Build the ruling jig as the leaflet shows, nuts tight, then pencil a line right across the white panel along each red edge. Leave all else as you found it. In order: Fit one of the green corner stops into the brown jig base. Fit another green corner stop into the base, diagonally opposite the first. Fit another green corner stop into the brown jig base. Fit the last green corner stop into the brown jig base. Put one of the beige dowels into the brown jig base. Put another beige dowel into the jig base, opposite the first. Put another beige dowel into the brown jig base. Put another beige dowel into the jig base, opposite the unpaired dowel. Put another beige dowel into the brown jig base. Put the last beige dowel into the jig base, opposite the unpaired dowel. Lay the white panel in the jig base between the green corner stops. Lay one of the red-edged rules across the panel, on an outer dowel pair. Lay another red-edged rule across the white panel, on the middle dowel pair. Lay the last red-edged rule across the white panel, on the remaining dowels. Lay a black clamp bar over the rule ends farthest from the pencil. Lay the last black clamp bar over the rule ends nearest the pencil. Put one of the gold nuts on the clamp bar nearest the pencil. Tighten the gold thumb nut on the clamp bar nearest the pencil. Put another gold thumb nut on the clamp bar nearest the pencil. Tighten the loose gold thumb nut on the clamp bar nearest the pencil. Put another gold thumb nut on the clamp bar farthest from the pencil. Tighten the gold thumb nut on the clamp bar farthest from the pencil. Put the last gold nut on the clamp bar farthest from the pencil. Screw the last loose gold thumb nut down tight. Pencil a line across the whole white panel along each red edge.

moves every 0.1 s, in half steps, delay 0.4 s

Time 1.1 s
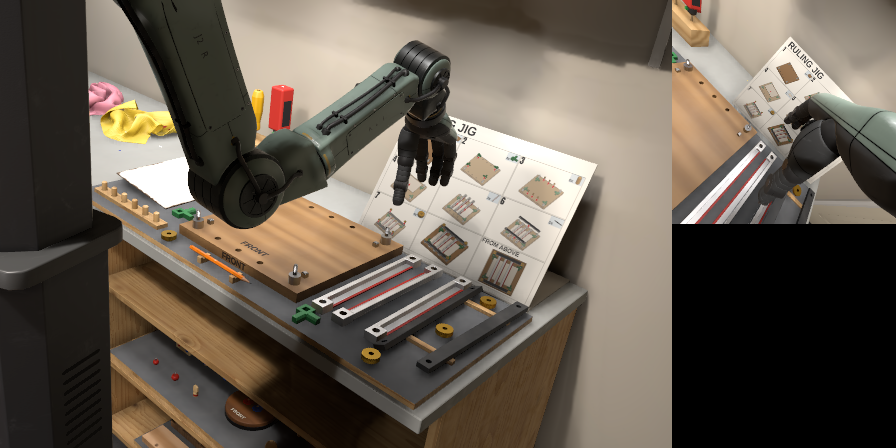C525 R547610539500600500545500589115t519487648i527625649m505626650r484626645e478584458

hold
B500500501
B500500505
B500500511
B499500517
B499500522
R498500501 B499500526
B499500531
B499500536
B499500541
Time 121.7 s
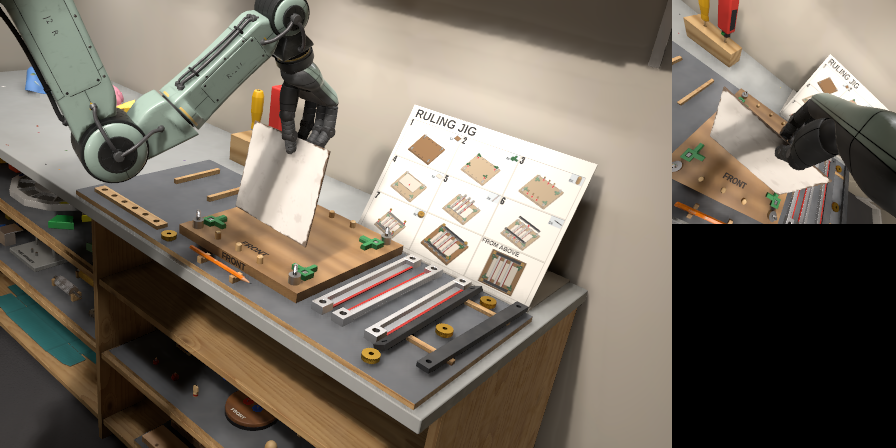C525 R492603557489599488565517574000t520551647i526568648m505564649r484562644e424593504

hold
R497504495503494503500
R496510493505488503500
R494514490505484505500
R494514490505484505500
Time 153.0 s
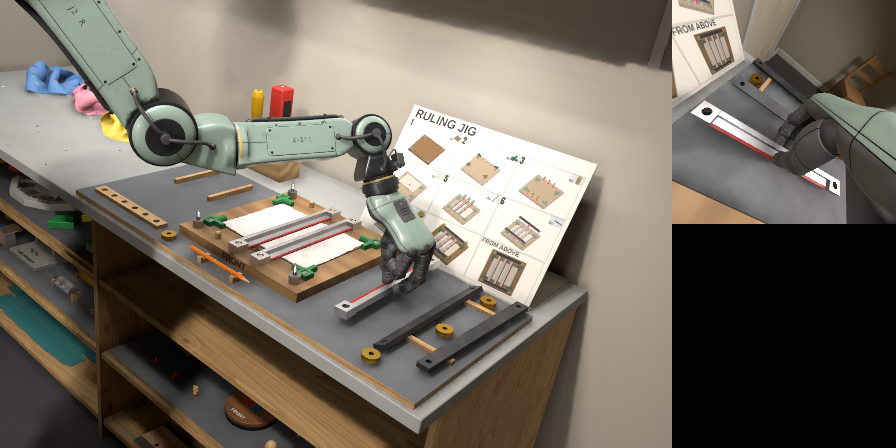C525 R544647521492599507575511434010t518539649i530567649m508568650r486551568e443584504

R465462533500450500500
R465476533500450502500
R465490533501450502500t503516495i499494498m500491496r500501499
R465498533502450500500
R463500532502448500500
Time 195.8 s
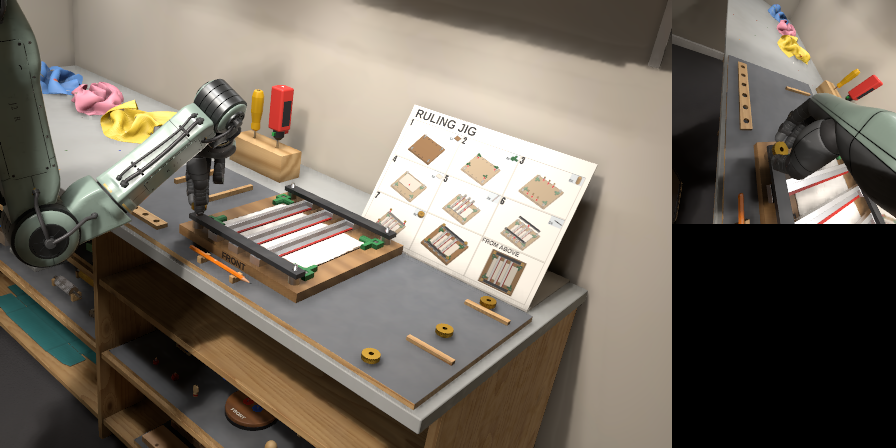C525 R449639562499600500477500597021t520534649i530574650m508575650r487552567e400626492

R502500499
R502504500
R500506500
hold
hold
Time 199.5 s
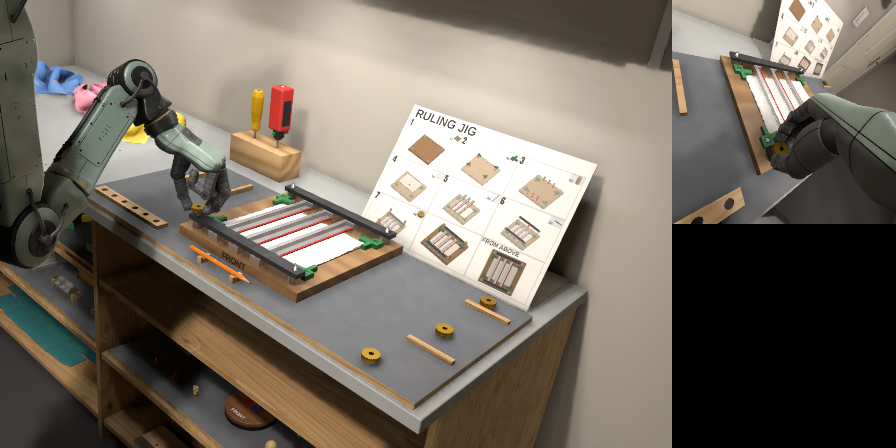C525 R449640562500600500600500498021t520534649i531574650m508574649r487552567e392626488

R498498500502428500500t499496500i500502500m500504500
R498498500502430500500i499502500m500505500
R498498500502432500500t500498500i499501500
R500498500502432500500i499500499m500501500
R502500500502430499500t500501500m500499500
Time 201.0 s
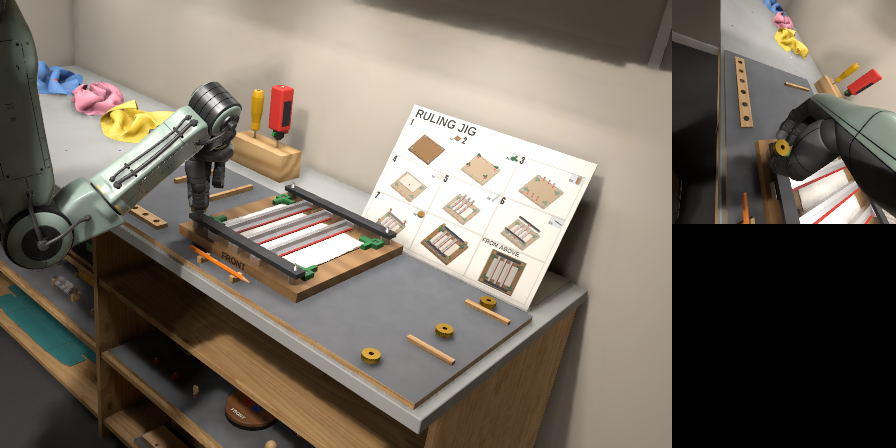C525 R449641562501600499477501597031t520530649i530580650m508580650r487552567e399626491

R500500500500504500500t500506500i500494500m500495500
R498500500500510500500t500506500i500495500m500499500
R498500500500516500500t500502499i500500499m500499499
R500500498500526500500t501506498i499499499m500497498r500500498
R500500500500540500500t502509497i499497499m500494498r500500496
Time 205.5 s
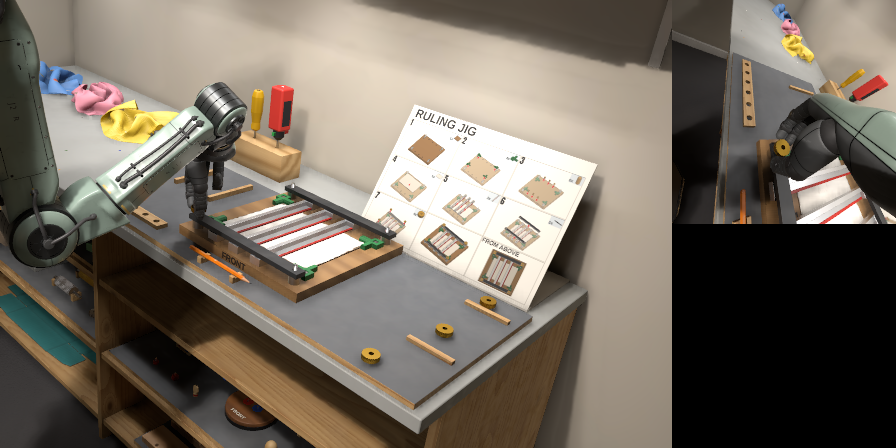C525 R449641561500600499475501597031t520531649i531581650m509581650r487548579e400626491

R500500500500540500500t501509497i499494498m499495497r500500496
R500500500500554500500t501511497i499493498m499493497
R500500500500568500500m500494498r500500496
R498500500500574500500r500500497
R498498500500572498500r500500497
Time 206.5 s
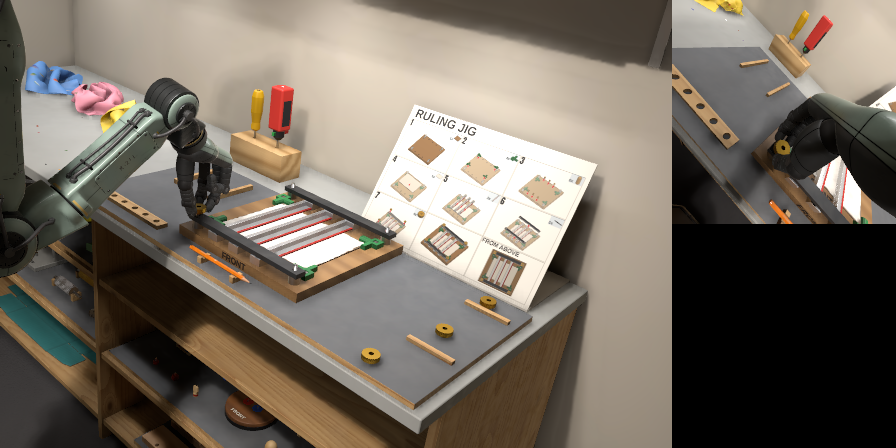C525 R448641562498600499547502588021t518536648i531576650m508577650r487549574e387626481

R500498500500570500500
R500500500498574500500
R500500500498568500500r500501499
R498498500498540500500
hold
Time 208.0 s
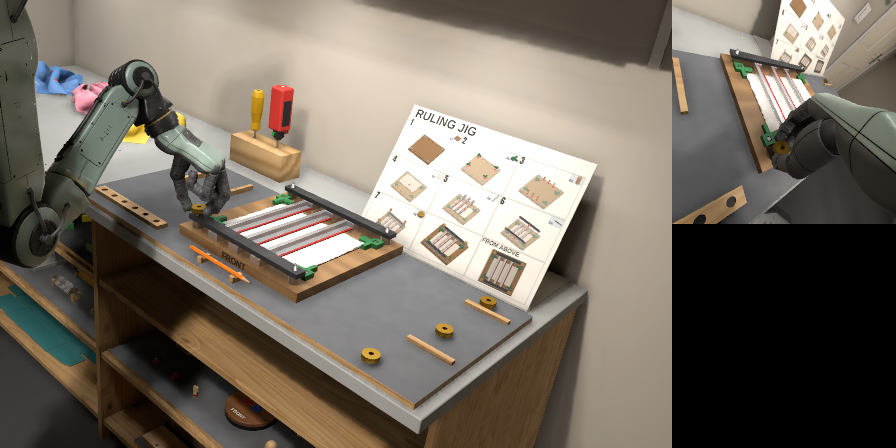C525 R448641562499600500600501497021t520536648i531576650m508577650r487552568e392626489

R500496500502430500500t500497500i500502499m500503500
R500498498502428500500
R500498498502430500500t500499500
R500498500502432500500i500502500r500498505
R500498500502432499500r500498506
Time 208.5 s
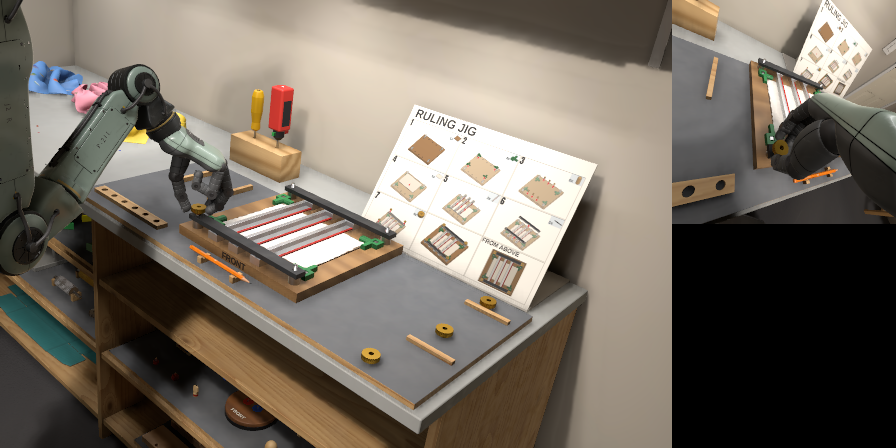C525 R448640562499600499595502532026t520534648i531579651m508579650r487552568e389626482

R502500500502430499500t500499500r500499506
R502500500502428500500i499500500r500499506
R500502500500426502500r500499505
R502502500500422502500i500499500r500499504
R502504500500416502500
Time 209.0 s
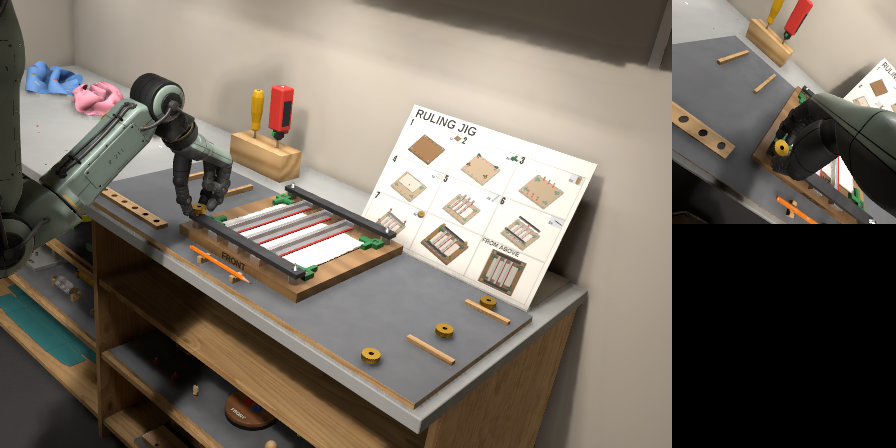C525 R448640562499600498555502584030t520532648i531582650m508582650r487550572e386626480

R502502499500440500500r500500501
Rr500500501
R498500500500496502500
hold
Ri500499500m500499500
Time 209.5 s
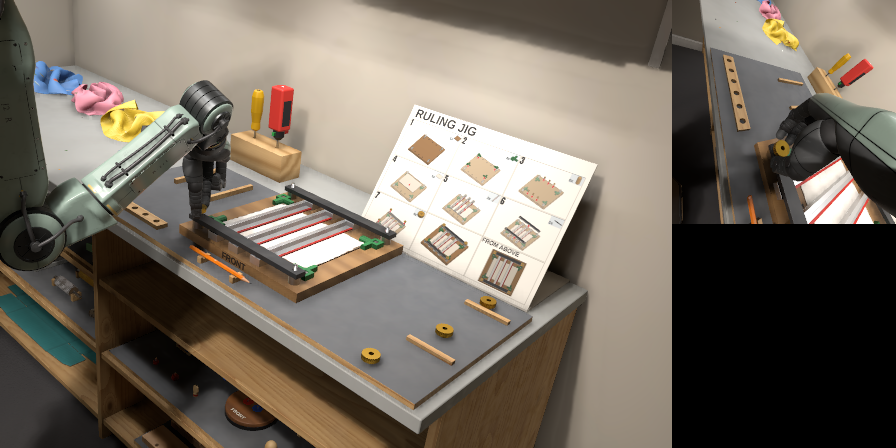C525 R448641562500600498484502599031t520531648i531581650m508582650r487548579e397626490

R502500500500504500500t500504500i500495500m500495500
R500500500500506500500
R498498500500510500500i500495500m500495500
R498498500500516500500t500503500i500500499m500500499
R500500500500530500500t500503499i499498499m500497498r500500499
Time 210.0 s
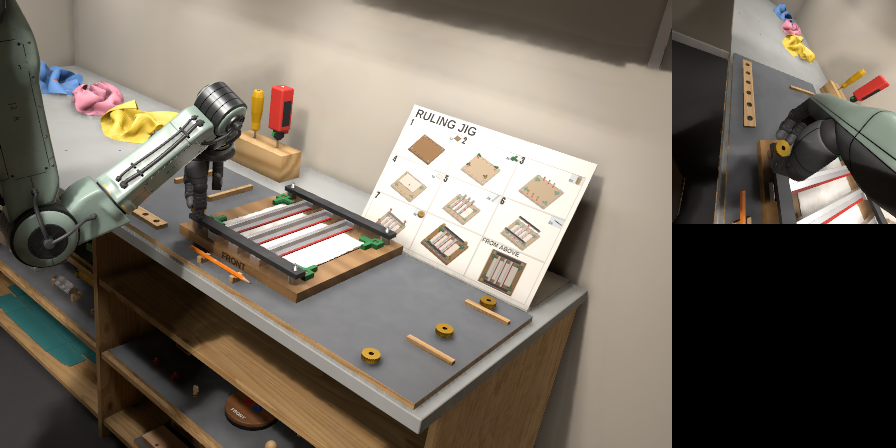C525 R448641561500600499474501597031t520531648i531581650m508582650r487548580e400626492

R500500500500542500500t501508498i499496499m500494498r500500497
R498500500500558500500t501511497i499493499m500492498r500500496
R498500500500570500500t502511497
R498500500500574498500t502511497r500500497
R499500498500570498500r500500497
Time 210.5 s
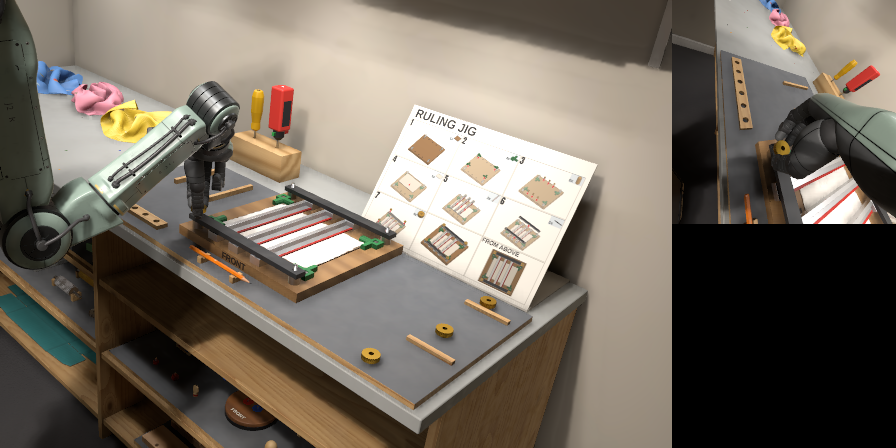C525 R448641562500600498489501599024t519535649i531577650m508579650r487548579e397626489

R499500498500568498500r500500497
R498500500500568500500i499494498m499493497r500501497
R498500500500568500500r500501497
R498500500500568500500
R498500500498568500500t503510498m500493498r500501497
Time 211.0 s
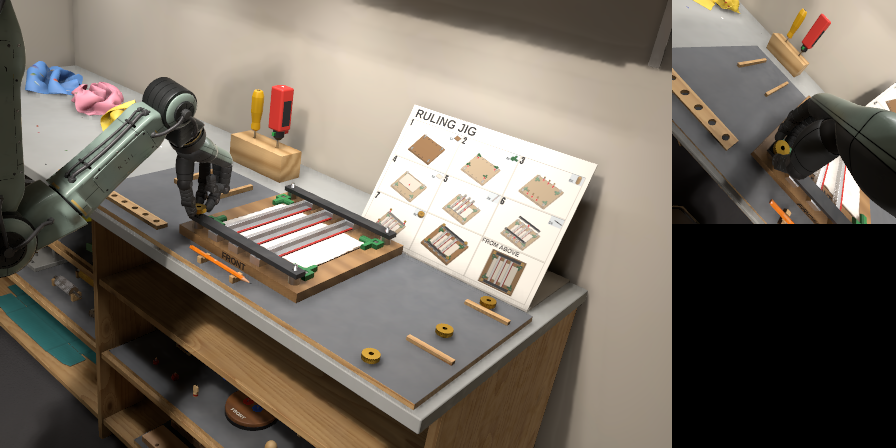C525 R448641562499600499549502587021t519536648i531576650m509577650r487548574e386626481

R498500500498572500500
R500500500498578500500
R498500500498564500500r500502499
R498500501498532500500
hold
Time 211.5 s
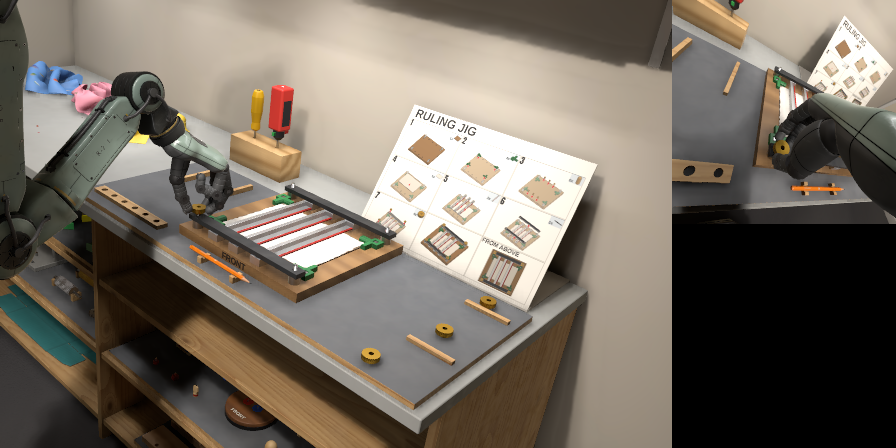C525 R448641562498600501589501546021t519536648i531576650m508577650r487550570e388626480

R498500500500500502500
hold
hold
R498500500498494501500t500506499i499496499m500496499
R498500500500486502500t500501500i500499500m500499500
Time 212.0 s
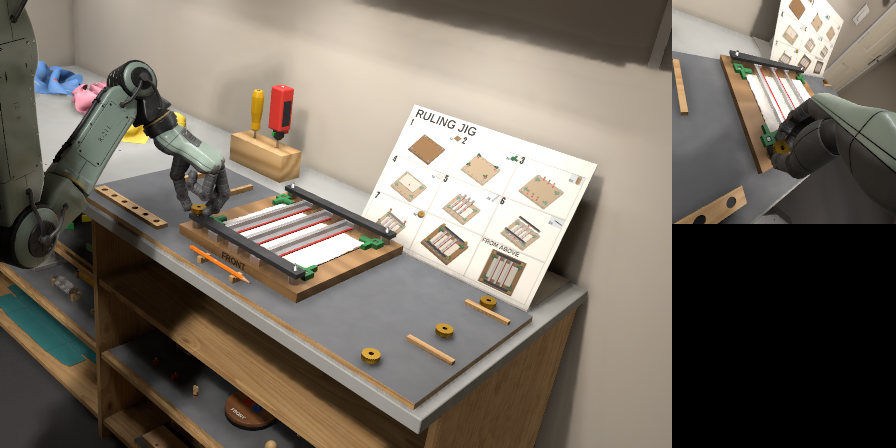C525 R448641562499600501600501497021t520536648i531576650m508577650r487552568e392626488

R498498500500470500500t500499500i500501500m500501500
R498496500500454500500
R498496500500440500500t500499500i500501500m500501500
R500496500500430500500t500499500
R500498500502428500500t500497500i500502500m500502500
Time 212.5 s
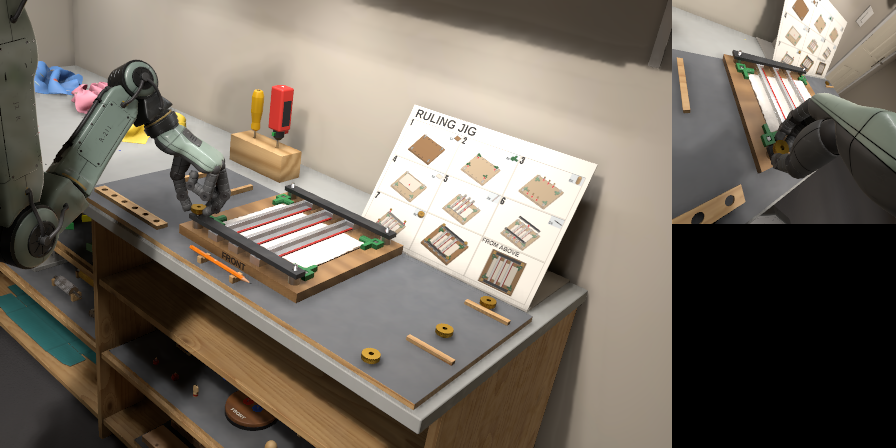C525 R448641562499600500600501500022t520536648i531577650m508577650r487552568e392626488

R500498498502430500500m500502499
R500498498502432500500t500499500m500502499
R500498500502432499500
R500500500502432499500
R502502500500430500500t500499500r500498505
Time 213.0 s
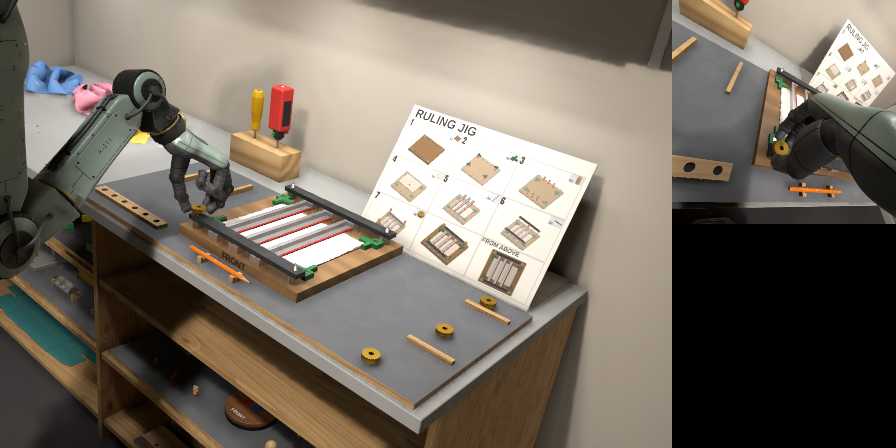C525 R448640562498600499587502549026t520534649i532579650m508579651r487552568e387626479

R502502500500428502500i499500500r500497508
R502502499500422502500r500497508
R502504499500414502500t499499500r500499506
R502504500500434502500r500499504
R502500500500472502500r500500503
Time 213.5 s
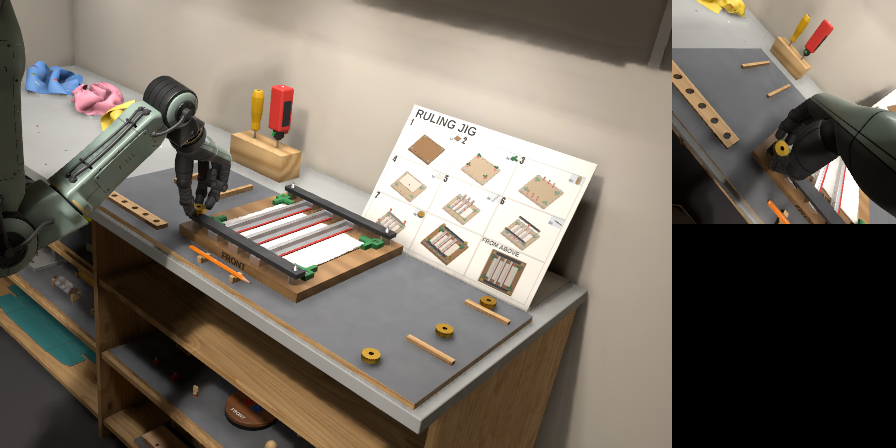C525 R448640562500600499533501594030t520532649i532581650m508582650r487552569e388626483

R500500500500494502500
hold
Ri500498500
R500500500500502500500t500503500i500495500m500496500
R500500500500506500500t500504500i500494500m500495500
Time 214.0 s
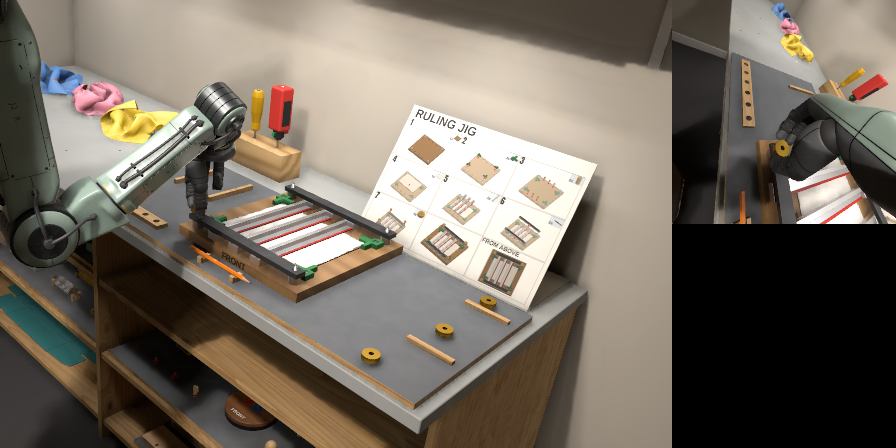C525 R449641562500600499475501597031t519531648i531581650m508582650r487548578e400626492

R500500500500510500500t500504500m500495500
R500500498500514498500t500504500i500499499m500499500
R500500498500526500500t500503499i500496499m500499499
R500500500500540500500t501507498i499494498m500496498r500500497
R498500500500554500500t502511497i499491498m500493498r500500496
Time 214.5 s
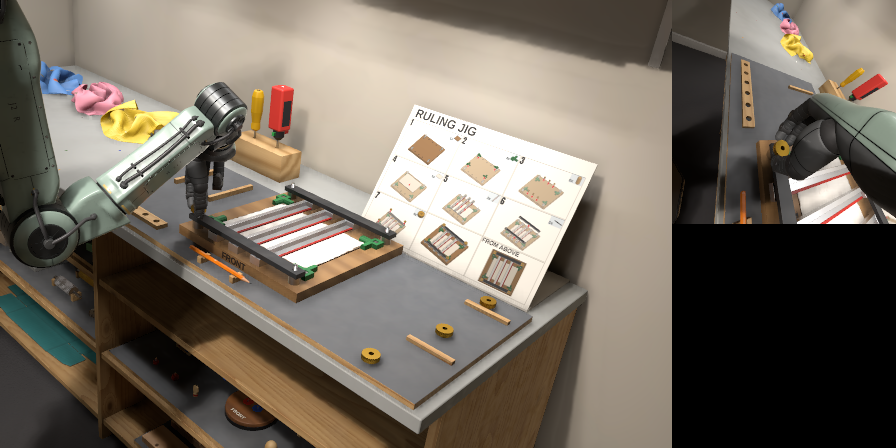C525 R448641562500600499476501597026t519533648i531577651m508579650r487549580e400626491

R498500500500568500500
R498500500500574498500r500500497
R498500500500572498500t503511497r500500497
R499500498500568500500i498493498r500500497
R500500500500568500500m499494498r500501497
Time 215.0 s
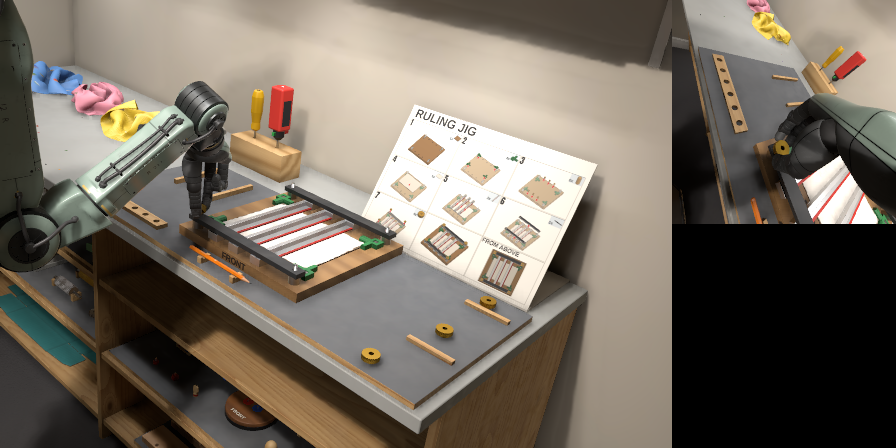C525 R448641562499600499507501600022t519536648i531575650m508577649r487549577e393626487

R500500500499568498500r500501497
R498498500499568498500
R498500500500566500500m500495498r500501497
R500500500500570500500
R500498500498576501500
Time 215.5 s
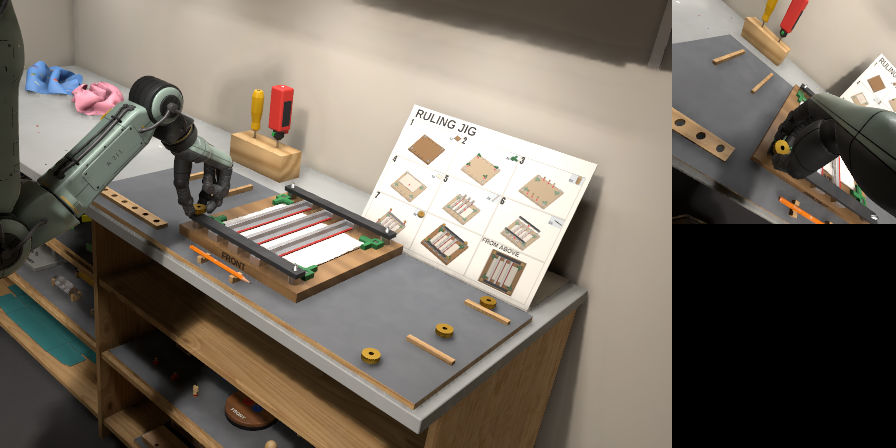C525 R448641562498600500568502573021t519536648i531575650m508577650r487549572e386626479

R500498500498570501500r500501499
R500498500500540500500
R498498500
hold
hold
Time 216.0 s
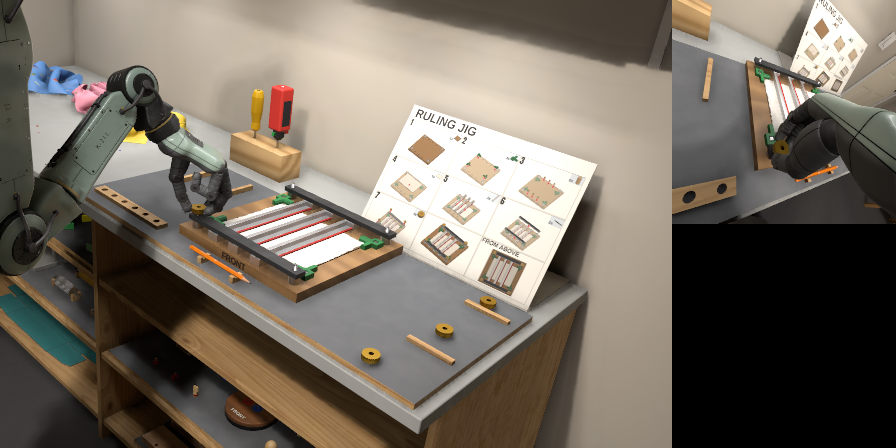C525 R448641562499600501599501515021t520536648i531576650m508576650r487551568e391626484

R500498500498494501500t501507499i499495499m500497499
R498498500498484501500t500502500i500499500m500499500
R498498500500470500500t500499500i500501500m500501500
R500496498502456500500
R500496498502440500500i500500499m500501500
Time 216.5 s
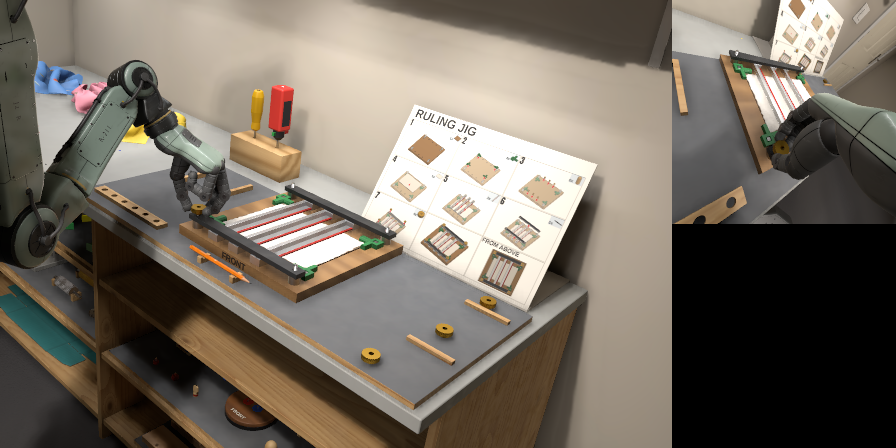C525 R448641562499600501600501497021t520536648i531576650m508576650r487551568e392626488

R498496500500430500500t500499500i500501500m500501500
R498496500500430500500t500497500i500502500m500503500
R500498500502432500500t500498500
R500500498502432500500t500499500
R500498498502432499500t500501500r500500501
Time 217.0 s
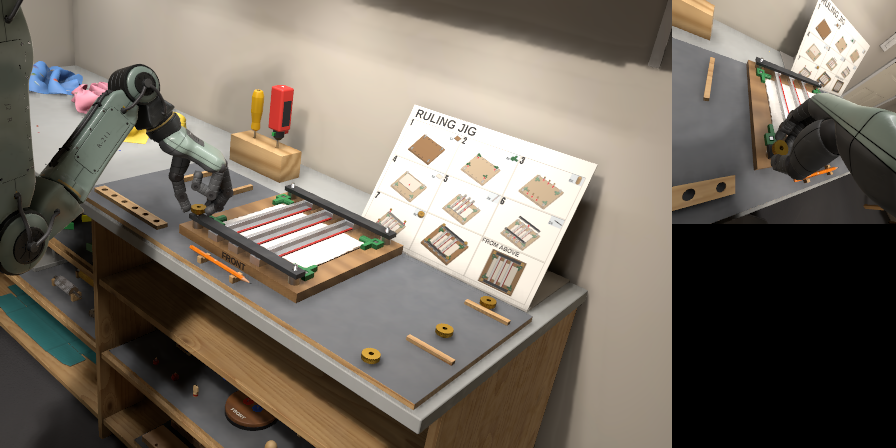C525 R448640562498600500595502530025t520534648i531578651m508578650r487551568e390626482

R502498500502430499500i500501500r500499502
R502500500502430500500t499500500i500502500r500498505
R502502500500428502500t500499500r500498507
R502504500500422502500i499500499r500498507
R502504500500416502500r500499506
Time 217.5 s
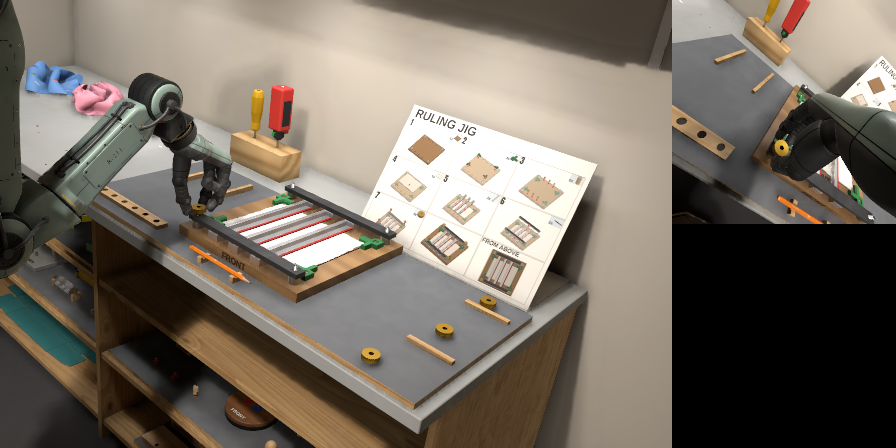C525 R448640562499600499557502582029t520532648i531580651m508581650r487551568e386626480

R502502499500434500500
R502500499500470500500r500500502
R500500500500494502500r500500501
Rr500500501
Rt500499500i500501500m500499500
